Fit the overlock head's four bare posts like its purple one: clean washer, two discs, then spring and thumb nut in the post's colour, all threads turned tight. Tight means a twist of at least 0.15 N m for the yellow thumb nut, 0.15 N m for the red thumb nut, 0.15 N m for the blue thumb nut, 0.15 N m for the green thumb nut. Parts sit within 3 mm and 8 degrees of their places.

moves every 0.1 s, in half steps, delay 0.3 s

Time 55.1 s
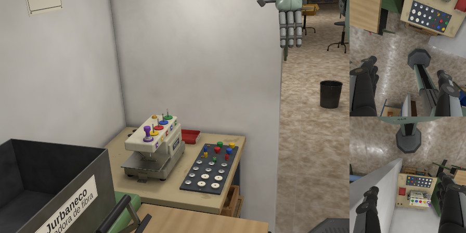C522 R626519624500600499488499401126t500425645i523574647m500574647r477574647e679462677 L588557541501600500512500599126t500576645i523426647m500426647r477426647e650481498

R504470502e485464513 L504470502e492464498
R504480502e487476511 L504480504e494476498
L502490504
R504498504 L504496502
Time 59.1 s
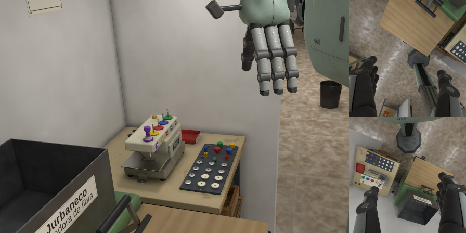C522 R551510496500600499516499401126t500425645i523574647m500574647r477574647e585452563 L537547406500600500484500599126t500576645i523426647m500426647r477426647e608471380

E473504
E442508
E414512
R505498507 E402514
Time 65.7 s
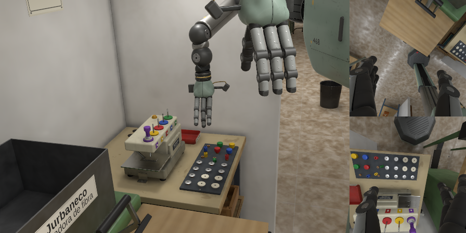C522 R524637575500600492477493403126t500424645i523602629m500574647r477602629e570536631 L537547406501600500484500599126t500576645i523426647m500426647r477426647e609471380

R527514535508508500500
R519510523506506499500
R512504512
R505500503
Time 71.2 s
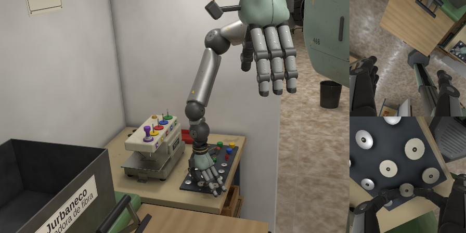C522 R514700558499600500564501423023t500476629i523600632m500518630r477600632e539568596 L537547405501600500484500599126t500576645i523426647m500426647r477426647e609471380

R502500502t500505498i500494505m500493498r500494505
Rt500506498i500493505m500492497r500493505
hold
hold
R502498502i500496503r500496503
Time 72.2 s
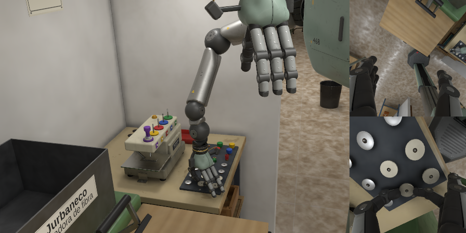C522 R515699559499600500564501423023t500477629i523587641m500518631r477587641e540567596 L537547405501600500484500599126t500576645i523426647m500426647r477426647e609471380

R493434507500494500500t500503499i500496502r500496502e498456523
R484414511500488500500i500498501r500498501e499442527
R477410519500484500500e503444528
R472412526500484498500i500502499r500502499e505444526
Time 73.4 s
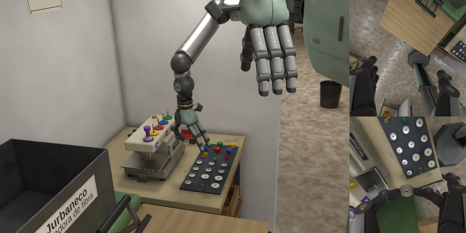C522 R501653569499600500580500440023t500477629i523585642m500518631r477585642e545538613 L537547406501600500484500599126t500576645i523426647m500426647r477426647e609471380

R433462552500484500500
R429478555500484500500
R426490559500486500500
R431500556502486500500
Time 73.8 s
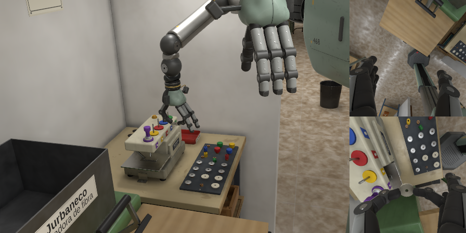C522 R489639579499600500586500449023t500477629i523585641m500518631r477585641e544532612 L537547406501600500484500599126t500576645i523426647m500426647r477426647e609471380

R447504543502484502500
R466502525500486502500e479516474
R483500516500492502500e486514482
R492500510e489510486 Le494500503
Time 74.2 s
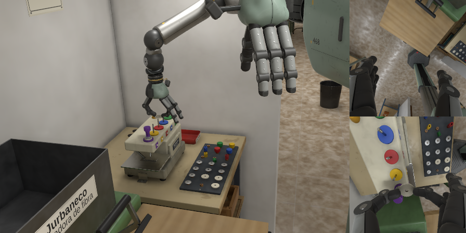C522 R473638591500600500592500460023t500477629i523586641m500518631r477586641e538533605 L537547406501600500484500599126t500576645i523426647m500426647r477426647e609471380

R497500505
hold
hold
hold
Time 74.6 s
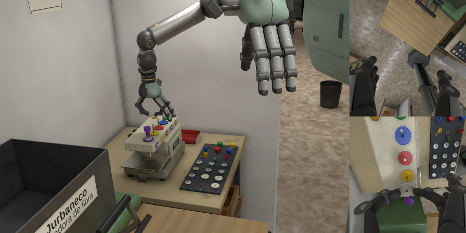C522 R469639595500600500594500465023t500477629i523586641m500518631r477586641e537535603 L537548406501600500484500599126t500576645i523426647m500426647r477426647e609471380

hold
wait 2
R504496497
hold
hold
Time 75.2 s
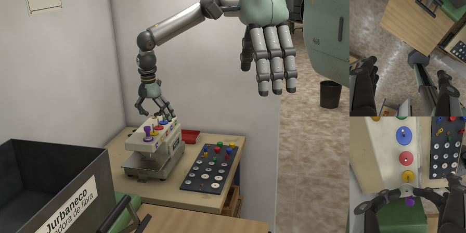C522 R469638595499600500594501465023t500477629i523586641m500518631r477586641e537535603 L537547406501600500484500599126t500576645i523426647m500426647r477426647e609471380

R504498499
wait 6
R504510499
R504522499
R504528499
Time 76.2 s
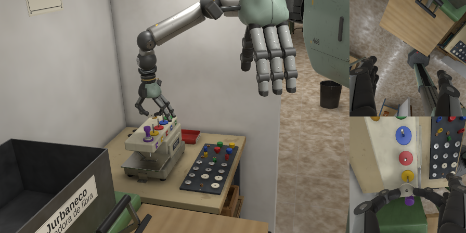C522 R469638594499600500594501465023t500477629i523586641m500518631r477586641e537535603 L537547406501600500484500599126t500576645i523426647m500426647r477426647e609471380

R506526497
R504520497
R504514499
R504510499
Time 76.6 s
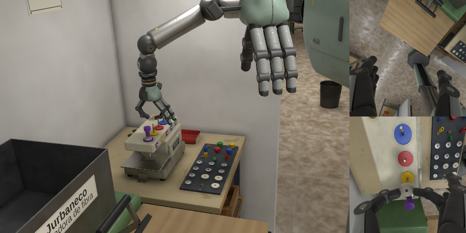C522 R469643594499600500594501465023t500477629i523586641m500518631r477586641e536538602 L537547406501600500484500599126t500576645i523426647m500426647r477426647e609471380

R504508499
R502512500
R502518500
R504524499
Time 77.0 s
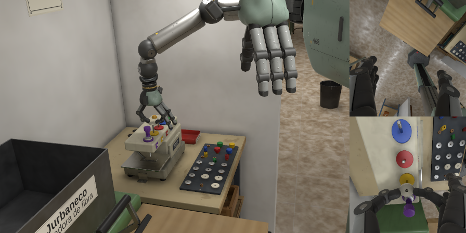C522 R470647594499600500594501465023t500477629i523586641m500518631r477586641e536539601 L537547406501600500484500599126t500576645i523426647m500426647r477426647e609471380

R504526497
R502524498
R502518500t500502499m500497498
R504512499t500501500m500499500
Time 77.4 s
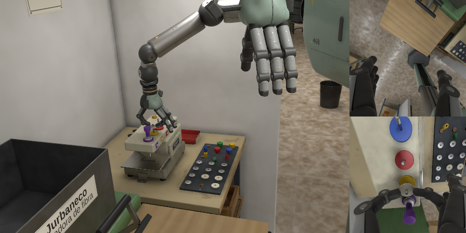C522 R470652594499600500594501465023t500477629i523586641m500518631r477586641e535543599 L537547406501600500484500599126t500576645i523426647m500426647r477426647e609471380

R504508499t500499500m500501500
R502504500
Rt500498500m500502500
Rt500496500i500507496m500505500r500507496
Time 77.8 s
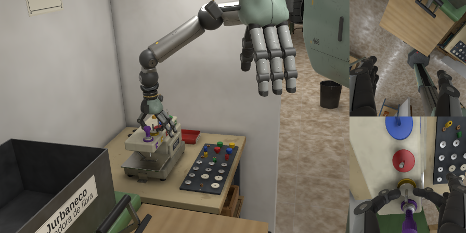C522 R470656594499600500594501465023t500477629i523586641m500518631r477586641e534545598 L537547406501600500484500599126t500576645i523426647m500426647r477426647e609471380

Rt500494500i500510493m500508500r500510493
Rt500496500i500511492r500511492
Ri500510493r500510493
Ri500506496r500506496
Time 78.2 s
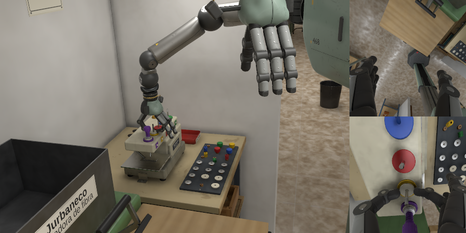C522 R469656594499600500594501465028t500475629i523589639m500521631r477589639e534545598 L537547406501600500484500599126t500576645i523426647m500426647r477426647e609471380

Ri500505496r500505496
R504488499
R504472499
R502448500i500502499r500502499
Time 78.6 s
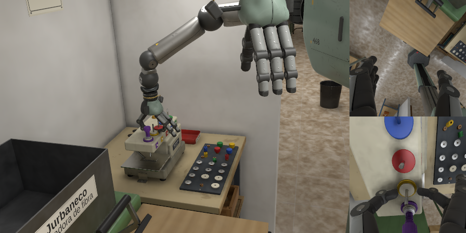C522 R469656594499600500594501465037t500472629i523600631m500526631r477600631e534545598 L537547406501600500484500599126t500576645i523426647m500426647r477426647e609471380

R504428499
R525430483500496500500
R556448465500492498500
R576480451500490498500
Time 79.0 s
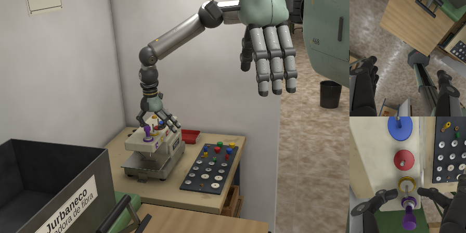C522 R469649594499600500594501465037t500471629i523602629m500526631r477602629e536539602 L537547406501600500484500599126t500576645i523426647m500426647r477426647e609471380

R585508443500490500500e529494533
R585534443500490500500e517506523
R579550446500490500500
R579562446500490498500
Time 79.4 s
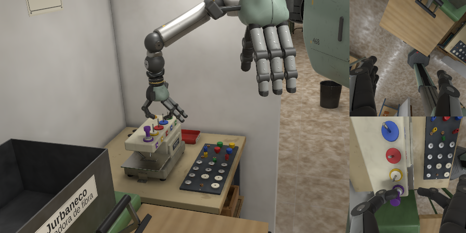C522 R482641586499600500596501470037t500471629i523603629m500526631r477603629e544535611 L537547406501600500484500599126t500576645i523426647m500426647r477426647e609471380

R576564449500490498500
R574566449498490500500
R574566451498490500500
R572566451500490500500
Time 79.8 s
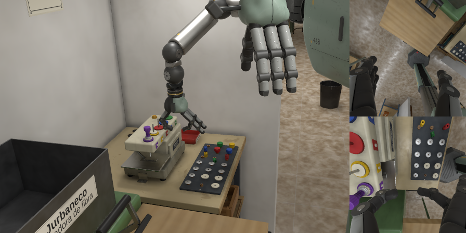C522 R499652574500600501597501478037t500471629i523603629m500526631r477603629e545540613 L537547406501600500484500599126t500576645i523426647m500426647r477426647e609471380

R574568449500490500500e483538475
R572570451498490500500e482540471
R568572454498488500500e488550472
R552568465500488500500e498558478
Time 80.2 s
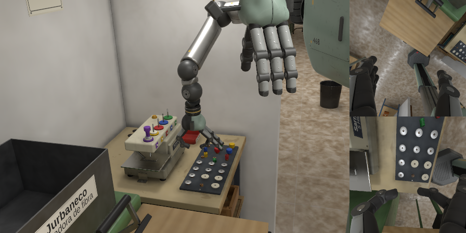C522 R514667563499600501599501485037t500471629i523603629m500526631r477603629e543548609 L537547406501600500484500599126t500576645i523426647m500426647r477426647e609471380

R534564477500490500500e500556478
R517550491498490500500
R508532498498490500500
R504518499500494500500
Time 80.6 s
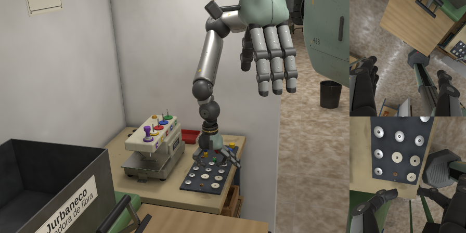C522 R526683554500600501600500493037t500471629i523603629m500526631r477603629e542560604 L537547405501600500484500599126t500576645i523426647m500426647r477426647e609471380

R502510500
R502506500
hold
hold
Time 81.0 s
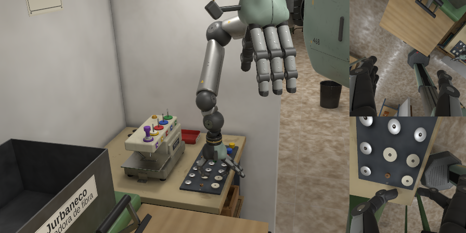C522 R528690554500600500600500499037t500471629i523603629m500526631r477603629e542563602 L537547406501600500484500599126t500576645i523426647m500426647r477426647e609471380

hold
hold
R500498502
R498498502
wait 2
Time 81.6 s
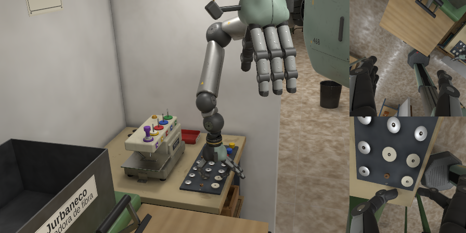C522 R528691554500600500600500499037t500471629i523603629m500526631r477603629e542563602 L537547406501600500484500599126t500576645i523426647m500426647r477426647e609471380

R502512502
R505526503
R504532501
R502528500
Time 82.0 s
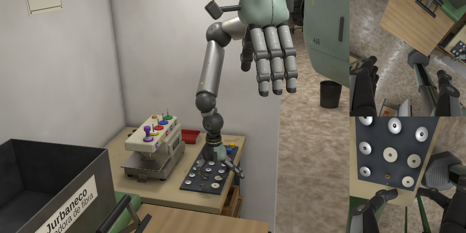C522 R527691554500600500600500499037t500471629i523603629m500526631r477603629e542564602 L537547405501600500484500599126t500576645i523426647m500426647r477426647e609471380

R502524502
R502518502t500502500m500498500
R502512500t500505500m500494500
R502506500t500505500
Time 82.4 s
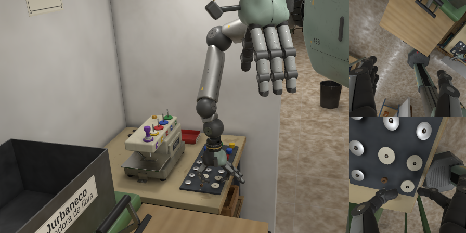C522 R528698554500600500600500499037t500471629i523603629m500526631r477603629e542568599 L537547405501600500484500599126t500576645i523426647m500426647r477426647e609471380

R502502500m500495500
Rt500503500m500494500
Rt500503500m500494500
Rm500494500
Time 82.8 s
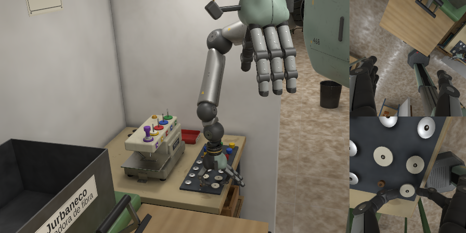C522 R528700554500600500600500499029t500475629i523603629m500522631r477603629e542569598 L537547405501600500484500599126t500576645i523426647m500426647r477426647e609471380

Rt500500499m500498499
Rt500502498i500497503m500495497r500497503
Ri500494505r500494505
Rt500504498i500494505m500494497r500494505
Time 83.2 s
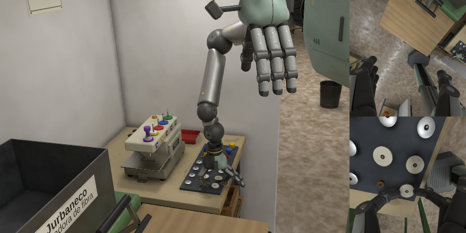C522 R528700554500600500600500499024t500476630i523603629m500518632r477603629e542569598 L537547405501600500484500599126t500576645i523426647m500426647r477426647e609471380

Rt500505498i500495504r500495504
Ri500494505m500493497r500494505
R500498500i500494505r500494505
R500494500i500493505r500493505
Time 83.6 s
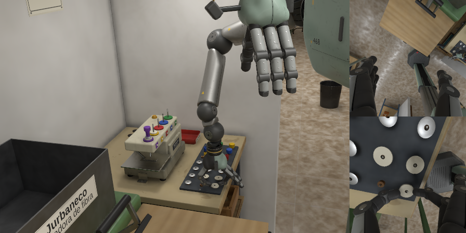C522 R528700554500600500600500499023t500476629i523597634m500517630r477597634e542569598 L537547405501600500484500599126t500576645i523426647m500426647r477426647e609471380

R500488500i500496503m500494498r500496503
R502482502t500504499
R502474500i500499500r500499500
R502464502500504500500i500501499r500501499
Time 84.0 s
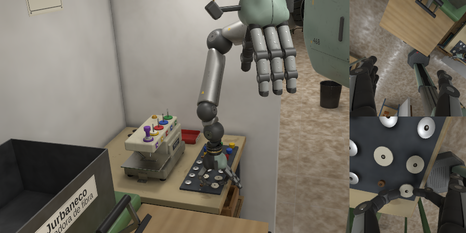C522 R528699554500600500600500499023t500477629i523590639m500517631r477590639e542568599 L537547405501600500484500599126t500576645i523426647m500426647r477426647e609471380

R492448510500508500500t500503498m500495497
R476432525500510500500i500499501r500499501e504452530
R463424540500510500500
R453424550500510500500i500498501m500495498r500498501
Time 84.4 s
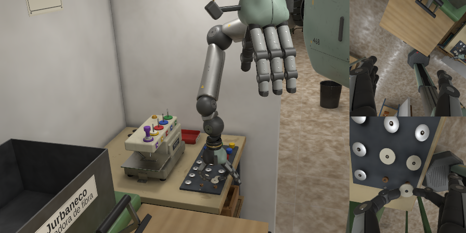C522 R527691555499600500600501496023t500477629i523590639m500517631r477590639e543564603 L537547405501600500484500599126t500576645i523426647m500426647r477426647e609471380

R450426555500510500500i500503498r500503498
R448426555500508500500
R448428555500508500500t500503499i500501499r500501499
R447428553502510500500i500502499r500502499
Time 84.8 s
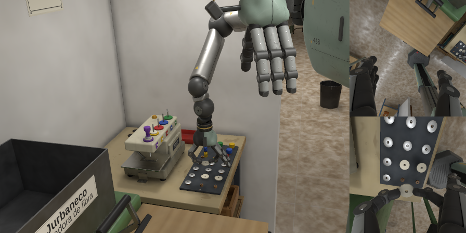C522 R517675565499600500599501488023t500477629i523589640m500517631r477589640e546552612 L537547406501600500484500599126t500576645i523426647m500426647r477426647e609471380

R448426555502510500500
R447426553500508500500i500499500r500499500
R446428555500508500500i500499500r500499500e499466504
R444430556502510500500
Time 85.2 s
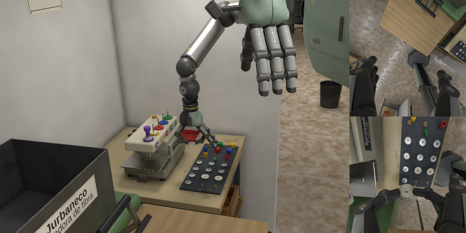C522 R505659577499600500598501481023t500476629i523592638m500517631r477592638e550544617 L537547406501600500484500599126t500576645i523426647m500426647r477426647e609471380

R442436558502510500500i500497502r500497502
R439444563500510500500
R435458566500508500500
R433474566502508500500
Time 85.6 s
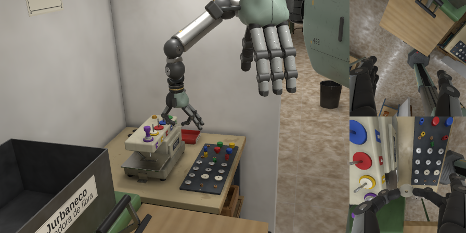C522 R493644590500600500597500475023t500476629i523591638m500517631r477591638e551537618 L537547406501600500484500599126t500576645i523426647m500426647r477426647e609471380

R442486558502510500500
R461496540500510502500
R476500525500508502500
R489498514
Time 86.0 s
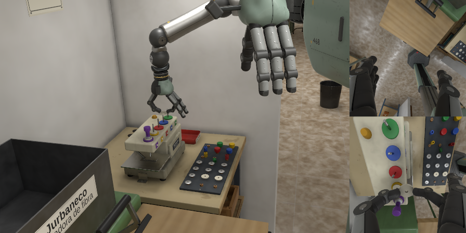C522 R479638604500600500595500468023t500476629i523588640m500517631r477588640e545536613 L537547406501600500484500599126t500576645i523426647m500426647r477426647e609471380

R495498507
R500498502
hold
hold
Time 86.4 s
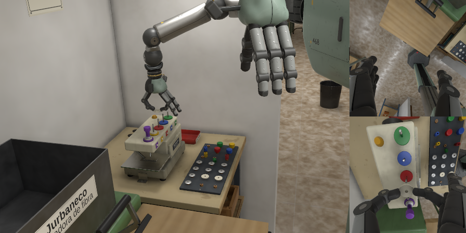C522 R475638608500600499594500465023t500476629i523588640m500517631r477588640e543537611 L537547406501600500484500599126t500576645i523426647m500426647r477426647e609471380

hold
hold
R504498497
hold
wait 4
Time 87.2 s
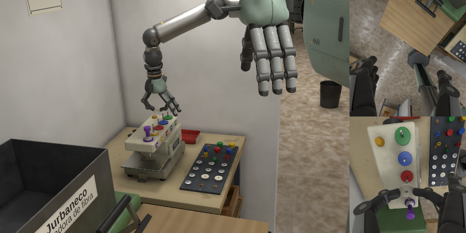C522 R475638608500600500594500465023t500476629i523588640m500517631r477588640e543537611 L537547406501600500484500599126t500576645i523426647m500426647r477426647e609471380

hold
R504496497
hold
R504502499
R504514499
R502524500
R502528498
R502524498
R504518499
R504510499
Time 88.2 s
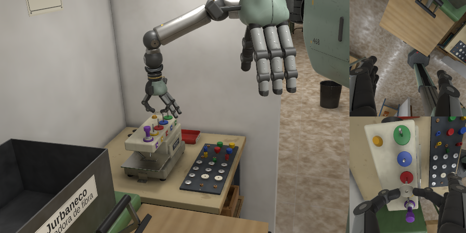C522 R475642608500600500594500465023t500476629i523588640m500517631r477588640e542539609 L537547406501600500484500599126t500576645i523426647m500426647r477426647e609471380

R504508497
R504510497
R504514499
R502518500
